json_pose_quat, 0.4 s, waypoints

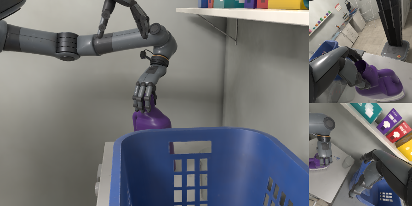R 552 -16 1358, 0 0 -100, 100 0 0, 96, tips 17 -13 122, 29 106 124, 6 107 125, -18 107 121. L 625 172 1107, 0 1 -100, 56 83 1, 74, tips 16 1 124, 27 -88 125, 6 -91 125, -16 -87 121. Camera 559 -998 1428, 8 96 -26, 100 -8 -1
{"right": {"position": [0.552, -0.016, 1.358], "rotation": [0.000, -0.707, -0.707, 0.000], "gripper": 0.096, "thumb": [0.017, -0.013, 0.122], "index": [0.029, 0.106, 0.124], "middle": [0.006, 0.107, 0.125], "ring": [-0.018, 0.107, 0.121]}, "left": {"position": [0.625, 0.172, 1.107], "rotation": [0.000, 0.293, 0.956, 0.003], "gripper": 0.074, "thumb": [0.016, 0.001, 0.124], "index": [0.027, -0.088, 0.125], "middle": [0.006, -0.091, 0.125], "ring": [-0.016, -0.087, 0.121]}}

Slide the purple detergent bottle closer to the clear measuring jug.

{"left": {"position": [0.642, 0.190, 1.111], "rotation": [0.003, 0.214, 0.977, 0.004], "gripper": 0.091, "thumb": [0.017, 0.009, 0.123], "index": [0.029, -0.102, 0.125], "middle": [0.006, -0.102, 0.125], "ring": [-0.018, -0.102, 0.122]}}
